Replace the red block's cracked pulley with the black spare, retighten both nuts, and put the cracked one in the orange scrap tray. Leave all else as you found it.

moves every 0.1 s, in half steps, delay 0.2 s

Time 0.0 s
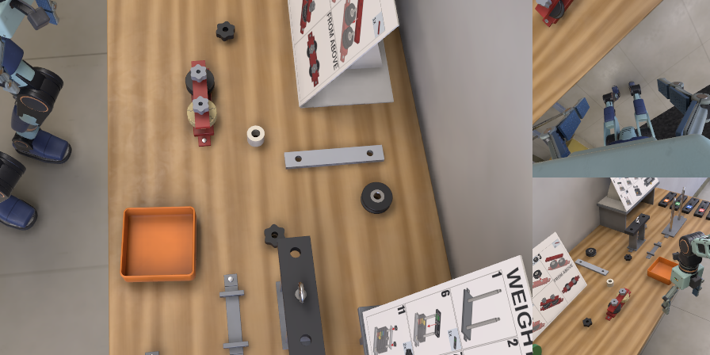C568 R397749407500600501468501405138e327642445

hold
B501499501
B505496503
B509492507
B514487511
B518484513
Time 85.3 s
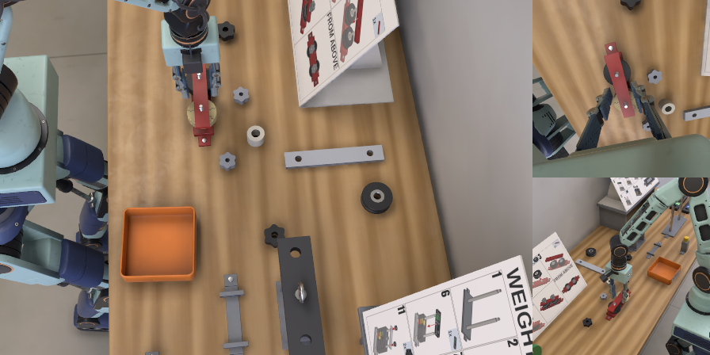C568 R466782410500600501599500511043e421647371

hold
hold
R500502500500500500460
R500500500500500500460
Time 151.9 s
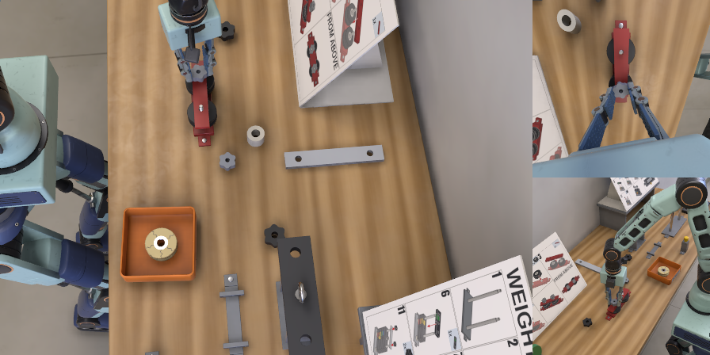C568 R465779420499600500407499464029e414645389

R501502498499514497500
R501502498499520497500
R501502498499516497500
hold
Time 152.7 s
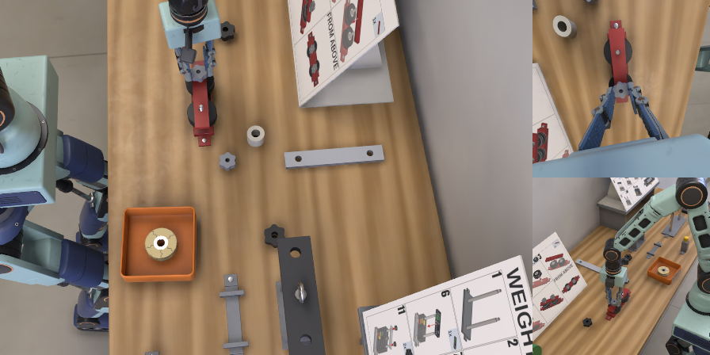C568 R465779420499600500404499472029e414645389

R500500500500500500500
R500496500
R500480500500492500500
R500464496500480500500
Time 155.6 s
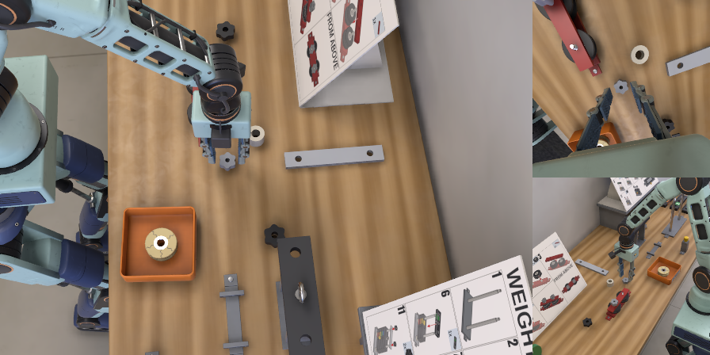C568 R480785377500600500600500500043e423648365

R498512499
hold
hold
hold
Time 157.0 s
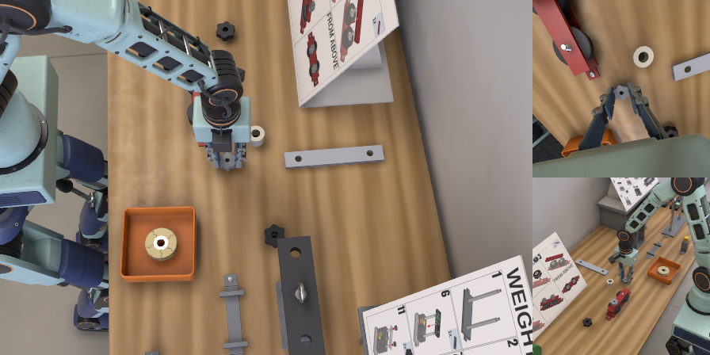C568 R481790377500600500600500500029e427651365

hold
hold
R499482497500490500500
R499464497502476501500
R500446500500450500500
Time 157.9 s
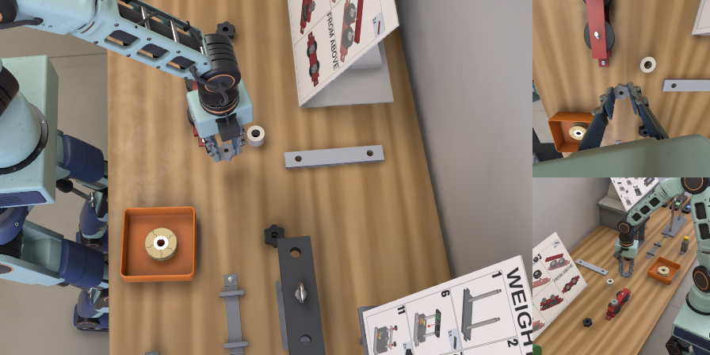C568 R480778378501600500590499545029e419647364

R467492560499404502500
R465500563500402500500
R465500563502406501500
R469502554502418501500
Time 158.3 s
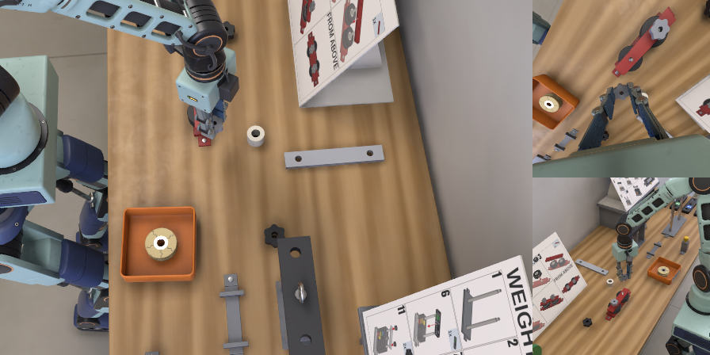C568 R474773390500600499536501593029e413644366

R475506544502432501500
R485512528502458501500
R493518515502482501500
R499514506502494501500
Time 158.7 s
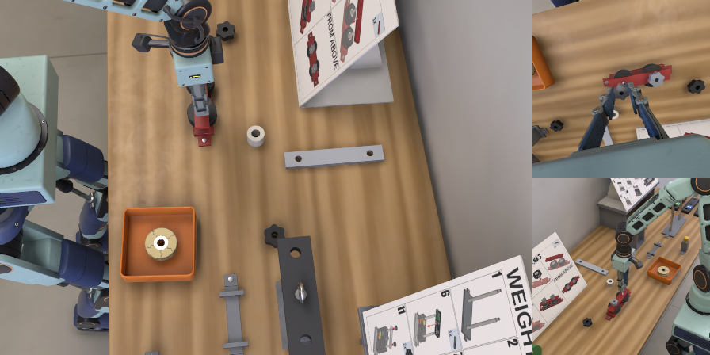C568 R467773400500600500479500598029e411644367

hold
hold
hold
R499502497498502499500
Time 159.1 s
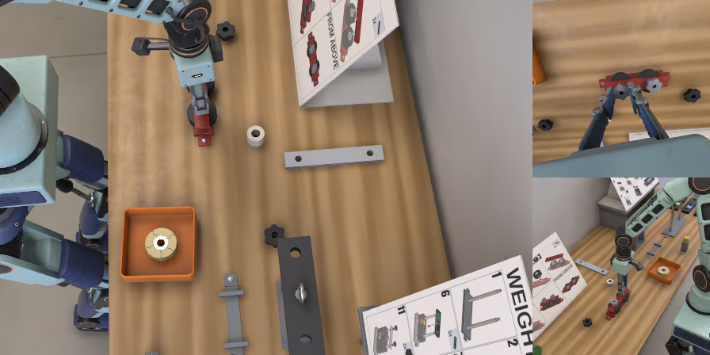C568 R467776402500600501474499597029e414645366

R499506497
R500508500
R500510500
R500508500
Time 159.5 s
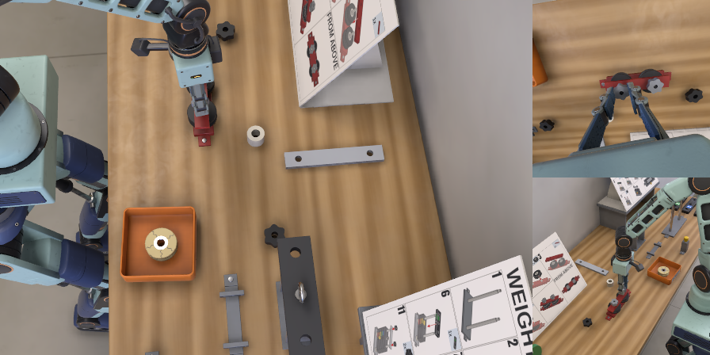C568 R467777401500600500475500597029e414645367

R500508500
R500508500
hold
R500500500
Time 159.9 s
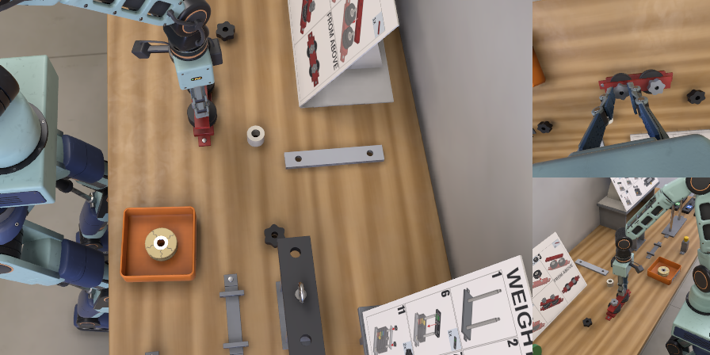C568 R467778401500600500475500597029e416645366

hold
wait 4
R500500500500544500500
R500500500500588500500
R500500500500606500500
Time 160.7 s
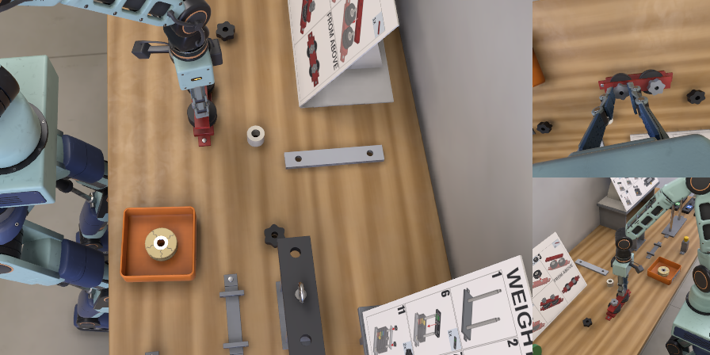C568 R467778401500600500479500598029e416645366

R500500500500606500500
R500500500500606500500
R500500500501604498500
R500500500501606498500
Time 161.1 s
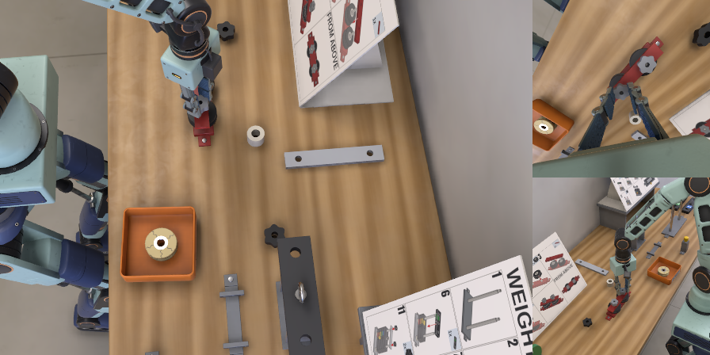C568 R467778402500600500554500584029e415644371

R500500500501608498500
R500500500501606498500
R501500498501604498500
R499500497501604498500
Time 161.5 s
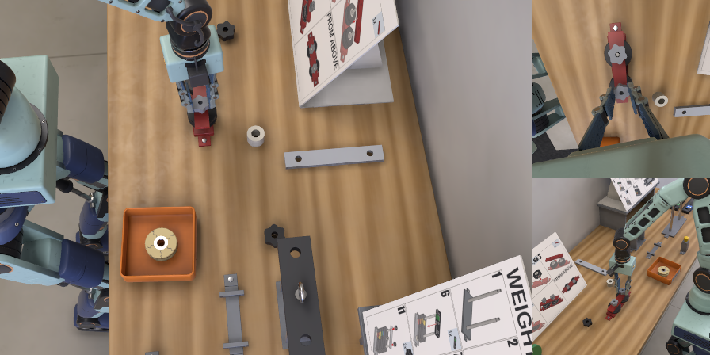C568 R467778402499600499598501518029e414644374

R499500497499604497500
R499500497499604497500
R498502499499606497500
R498502499499608497500
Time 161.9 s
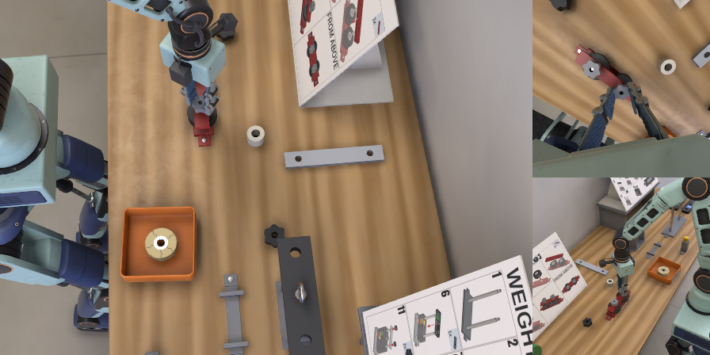C568 R467778402499600500582501442029e413644377

R498502499499604497500
R497502498499604497500
R497502498498604499500
R497502498498606499500
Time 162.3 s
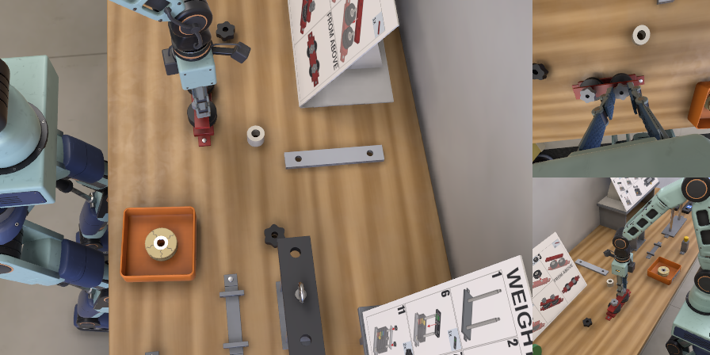C568 R468779401500600500514500401029e413644380

R497502498500606500500
R497502498500604500500
R497502498498606499500
R496502500500604500500
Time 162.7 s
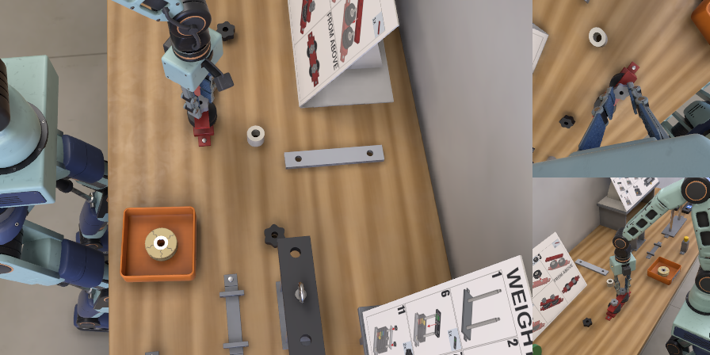C568 R468779401500600500439500421029e412644382

R496502500500606500500
R496502500500604500500
R496502500500598500500
R497502501498562499500
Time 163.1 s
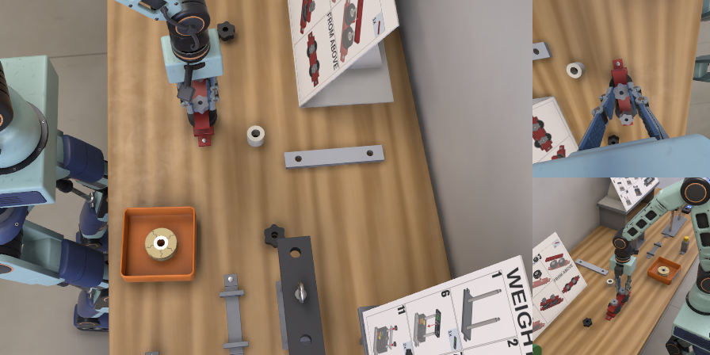C568 R467779401500600500401500489029e411644384

R497502501498522499500
hold
hold
R500500500500500500500
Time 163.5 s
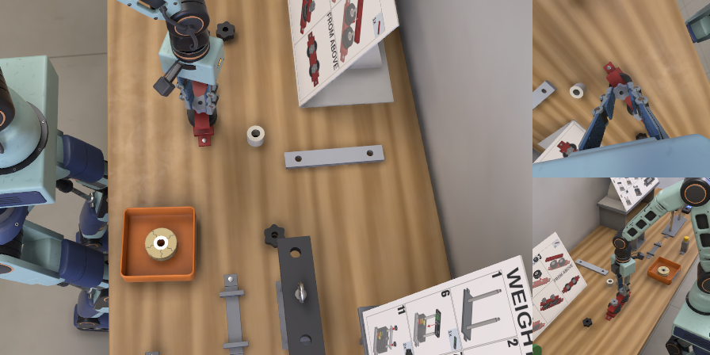C568 R467779401500600500404500527029e410644386

hold
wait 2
R497500501500496500514
R497502501500490500500
R500502500500474500500
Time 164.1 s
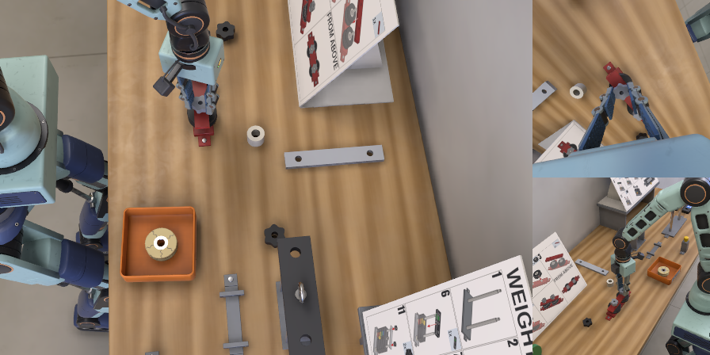C568 R467779401500600500404500527029e410644386

R501500498500454500500
R500500500500428500500
R500500500500410500500
R502500501500400500500
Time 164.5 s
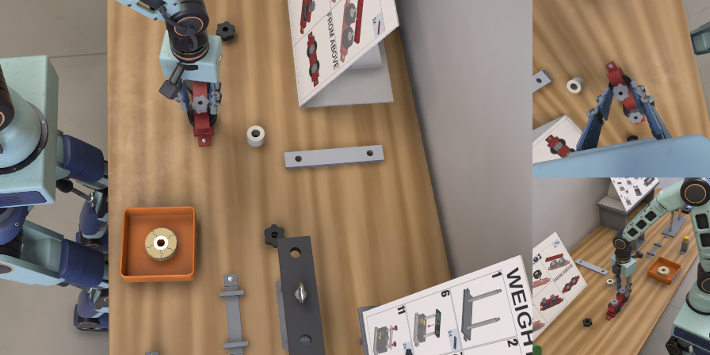C568 R467779401500600500400500507043e410644385

R502500501500400500500
R502500501500400500500
R500500500500398500500
R500500500499400502500
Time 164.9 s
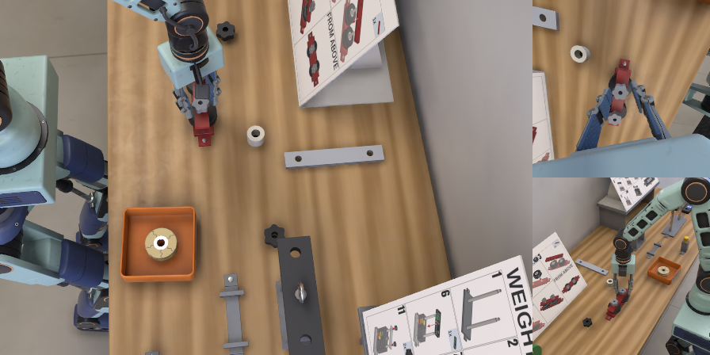C568 R467779401500600500415500447043e411643383

R500500500499400502500
R500500500500402500500
R500500500500402500500
R500498500500400500500
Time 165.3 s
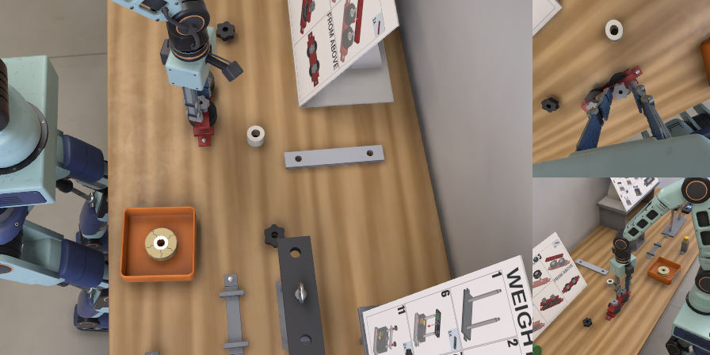C568 R467779401500600500487500401043e412644381

R502500501499398502500
R500500500499400502500
R500500500500400500500
R500500500500400500500
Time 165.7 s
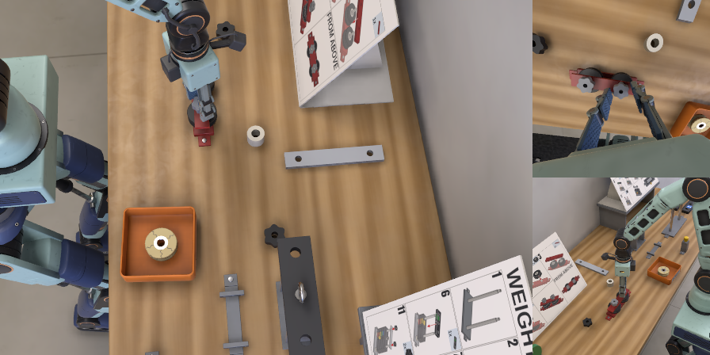C568 R467779401500600500551500414043e412644379

R500500500500398500500
R501500498500398500500
R500500500500400500500
R500500500497400501500
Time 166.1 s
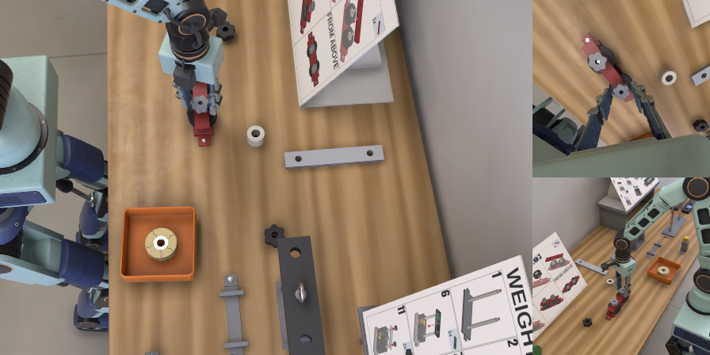C568 R467779401500600500599500483043e413644377

R500500500497398501500
R500500500500400500500
R500500500500398500500
R500500500500400500500
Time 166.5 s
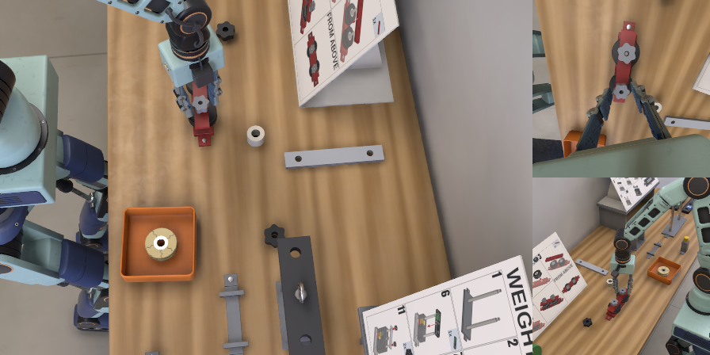C568 R467779401500600499583501556043e414644374

R500500500499400502500
R501500498499398502500e511506474
R502500501500406500500
R502500501500442500500
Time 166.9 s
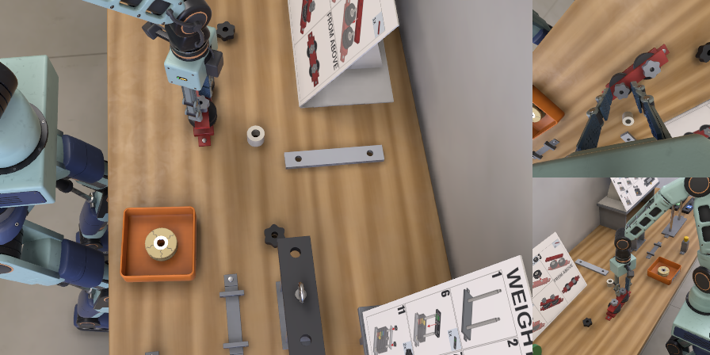C568 R467779401500600499519501598043e415645371

R499500502500480500500
R500500500
hold
R501500498500502500479
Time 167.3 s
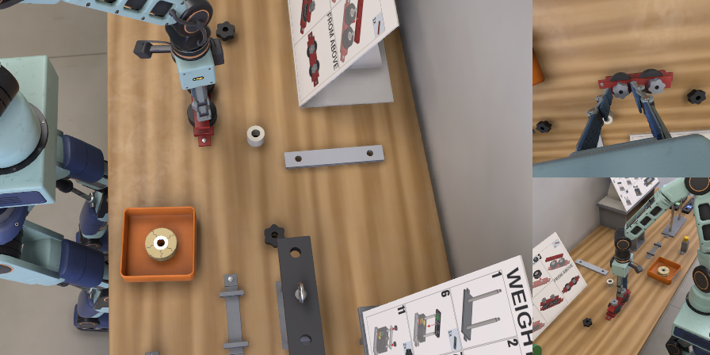C568 R467779402500600500474500597043e417645367

R500500500
R500500500500500500500
hold
hold
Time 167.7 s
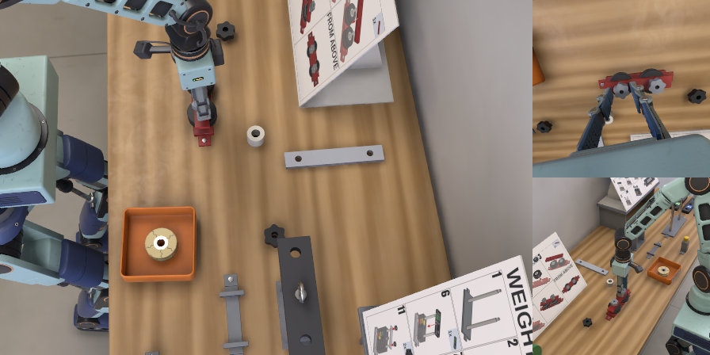C568 R467779401500600500475500597034e416645367

hold
R500500500500508500500
R500500500500544500490
R500500500501584498500
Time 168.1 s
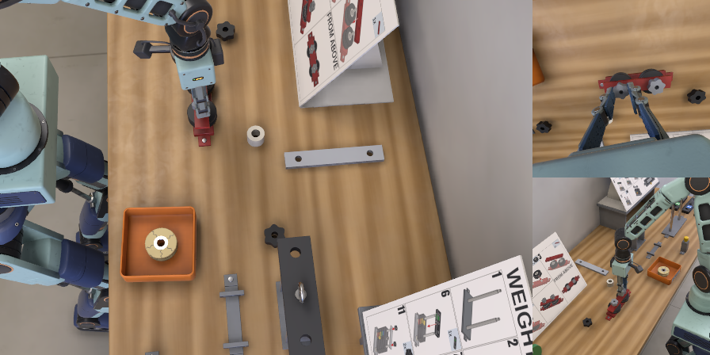C568 R467779402500600500475500597029e416645367

R500500500501602498500
R500500500503606499500
R500500500503604499500
R500500500501604498500
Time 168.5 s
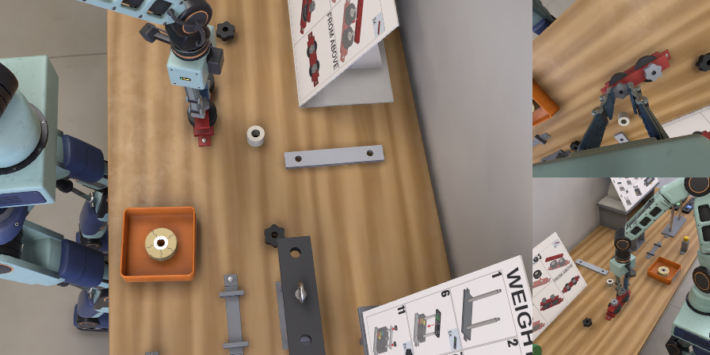C568 R467779401500600499528501596029e415645370

R500500500501606498500
R500500500501608498500
R500500500501606498500
R500500500501604498500
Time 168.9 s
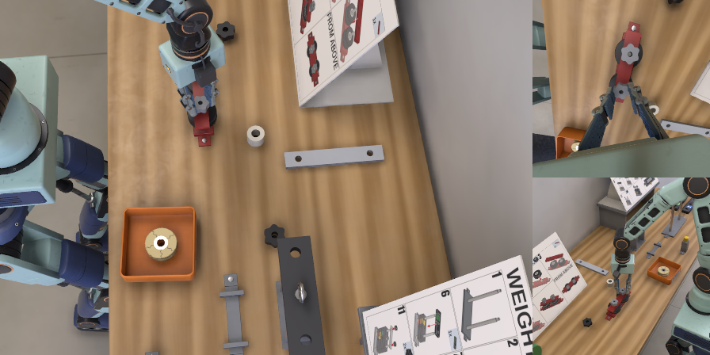C568 R467779401499600499588501547029e414644374

R500500500501604498500
R500500500501606498500
R500500500499606497500
R500500500499606497500
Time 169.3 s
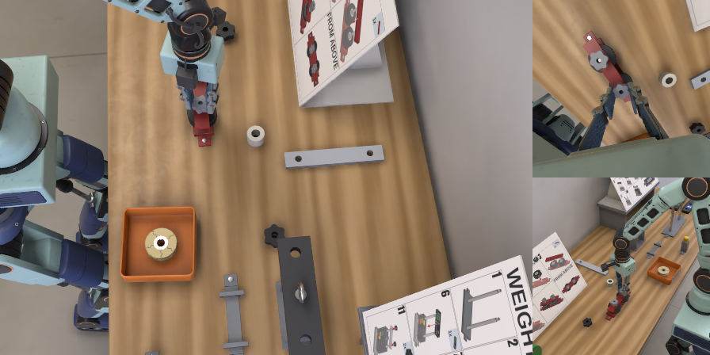C568 R467779401499600500595501469029e414644377

R500500500499604497500
R500500500499606497500
R500500500499604497500
R500500500499606497500
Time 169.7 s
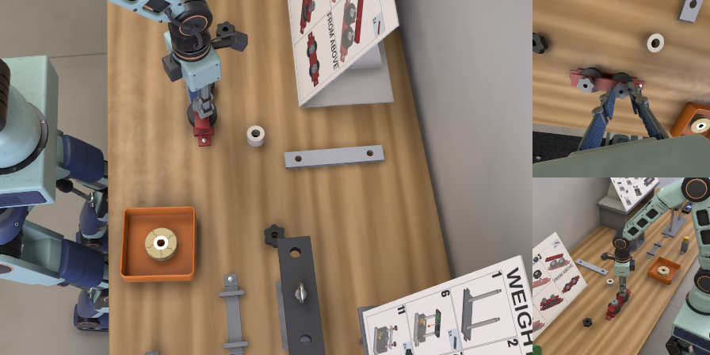C568 R467779401499600500542501409029e413644379

R500500500499604497500
R500500500499604497500
R500500500498606499500
R500500500498604499500
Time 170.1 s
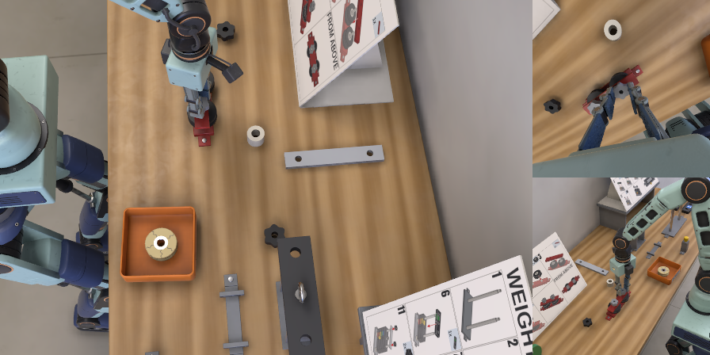C568 R467779401499600501465500406029e412644382

R500500500498606499500
R500500500500604500500
R498500499500606500500
R498500499500598500500
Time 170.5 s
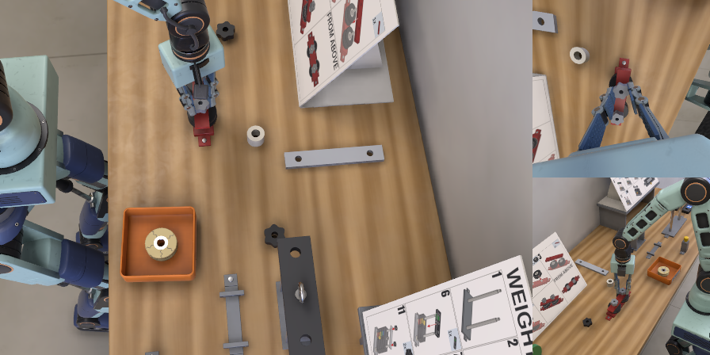C568 R467779402500600500408500460029e411644384

R498500499500562500500
R498500499500522500500
hold
hold
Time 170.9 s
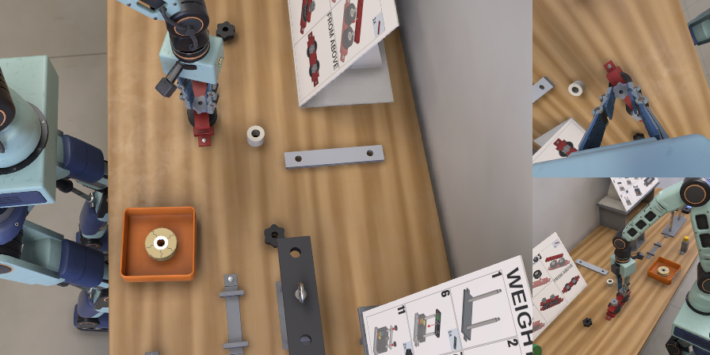C568 R467779401500600500403500525029e410644386

R498500499500498500514
R498500499500492500500
R500500500498474499500
R502500501498452499500
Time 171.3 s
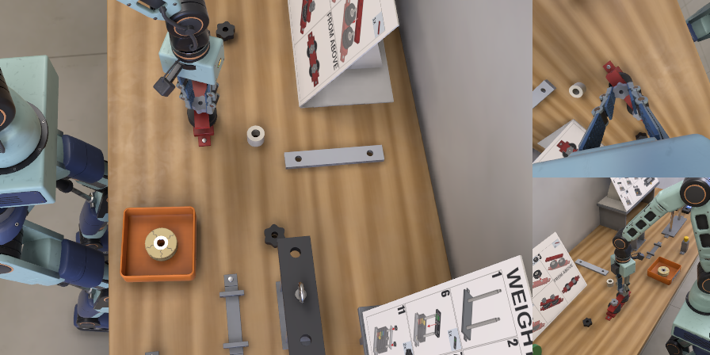C568 R467779401500600500404500527030e410644386

R500500500500428500500
R500498500500408500500
R500500500499402502500
R500500500499400502500
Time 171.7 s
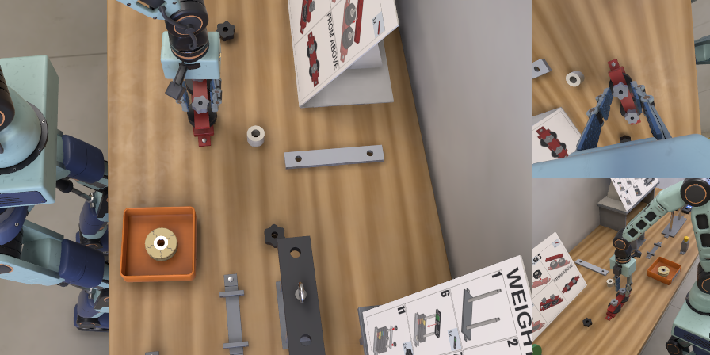C568 R467779401500600500400500491043e410644385

R500500500500400500500
R500500500500400500500
R500500500500400500500
R502500501500402500500
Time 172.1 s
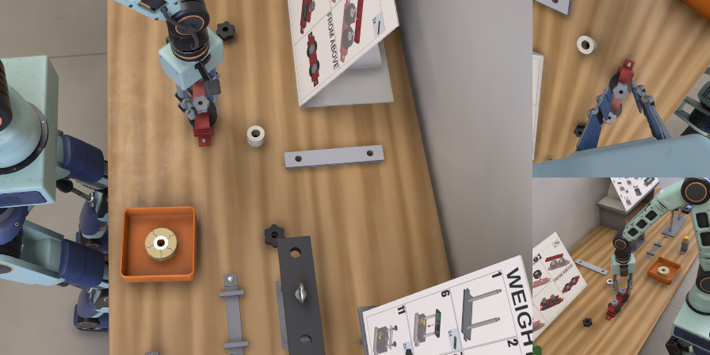C568 R467779401500600500427500432043e411644383

R500500500499400502500
R500500500499398502500
R500500500500400500500
R500500500500400500500
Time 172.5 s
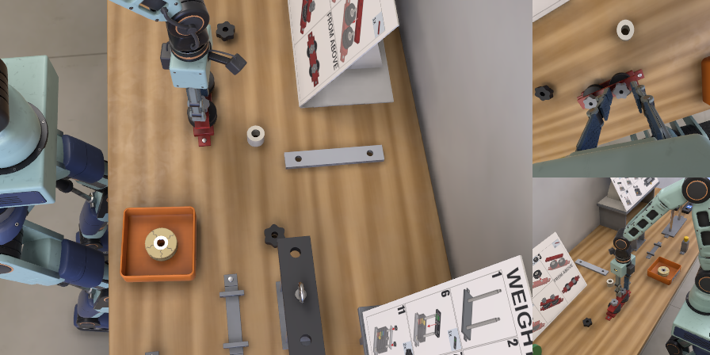C568 R467779401500600500505500400043e412644381

R500500500500398500500
R500500500500400500500
R500500500498400499500
R500500500498400499500
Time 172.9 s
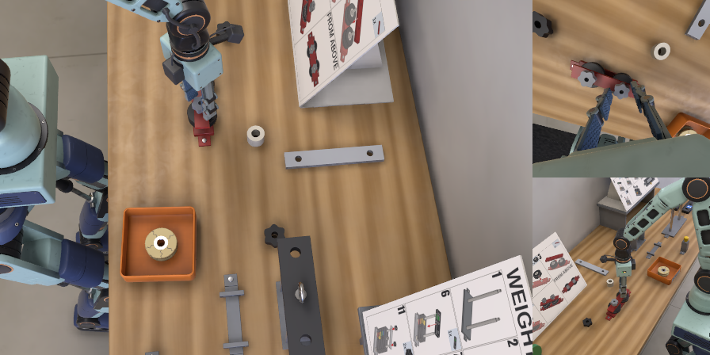C568 R467779401500600500566500425043e412644379

R500500500499400502500
R500500500499402502500
R500500500500400500500e507502481
R500500500500400500500
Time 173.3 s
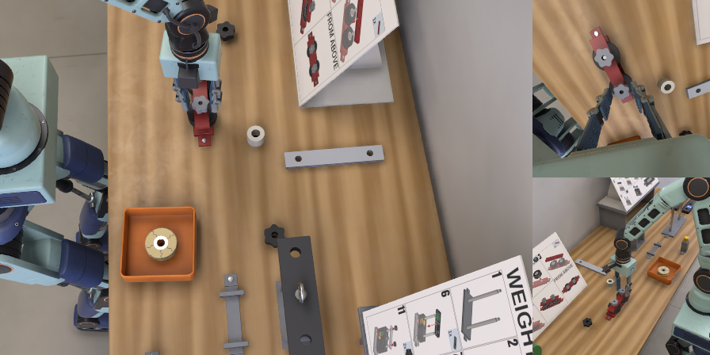C568 R467779401500600500600500502043e413644376

R501500498500400500500
R500500500500402500500
R500500500498400499500
R500500500498398499500
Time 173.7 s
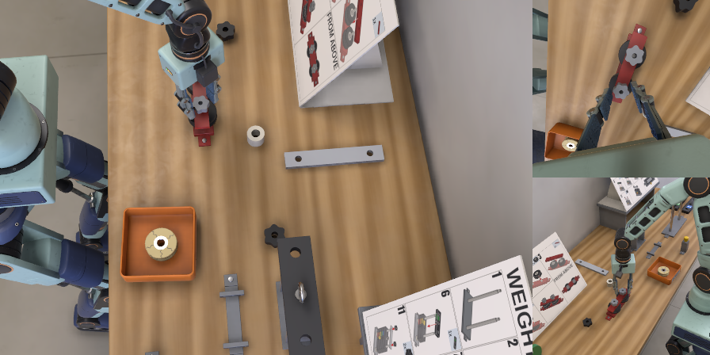C568 R467779401500600500570500571043e415644373

R500500500499400502500
R500500500499406502500
R502500501500442500500
R500500500500482500500
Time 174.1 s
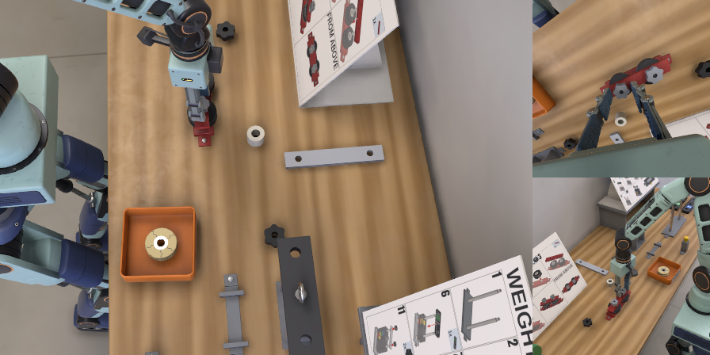C568 R467779401500600500501500600043e416645369

hold
hold
R500500500500500500479
hold
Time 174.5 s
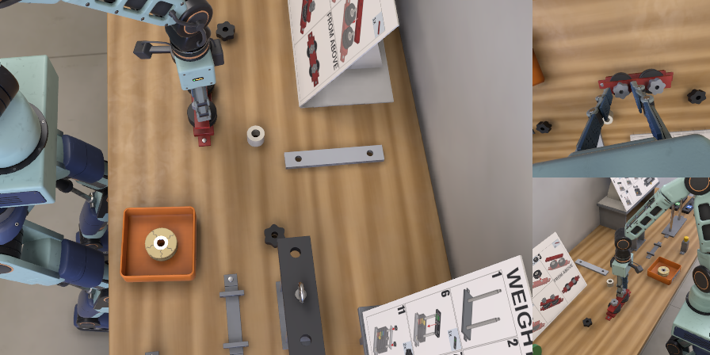C568 R467779401500600500475500597043e417645367

hold
hold
hold
hold
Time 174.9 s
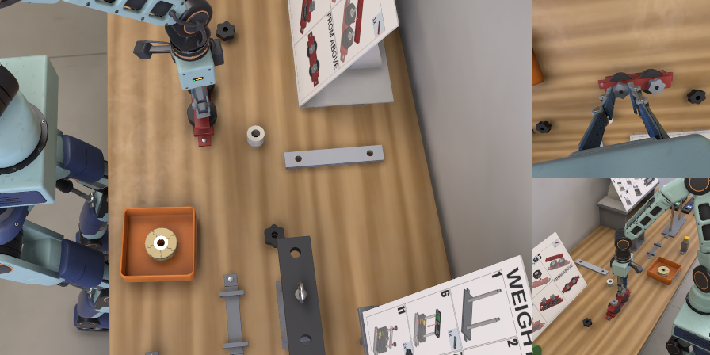C568 R467779401500600500475500597029e417645367

R500500500500508500500
R500500500500546500490
R500500500501584498500
R500500500501602498500
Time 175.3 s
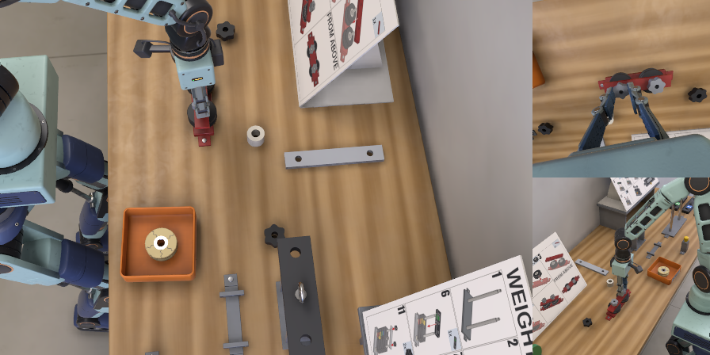C568 R467779401500600500482500598029e416645368

R500500500503604499500
R500500500501606498500
R500500500501604498500
R500500500503604499500
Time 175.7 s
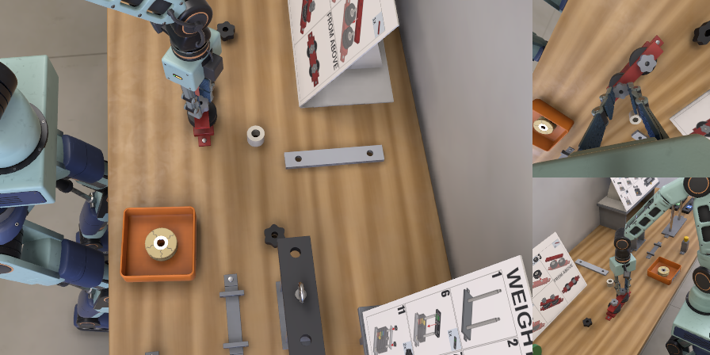C568 R467779401500600499556501583029e415644372

R500500500501604498500
R500500500501604498500
R500500500501606498500
R500502500501606498500
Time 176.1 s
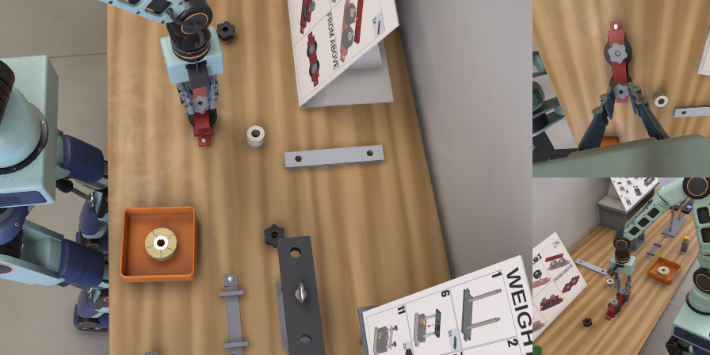C568 R467779401499600500598501518029e414644375

R500502500501606498500
R500502500501604498500
R500502500499606497500
R500502500499604497500
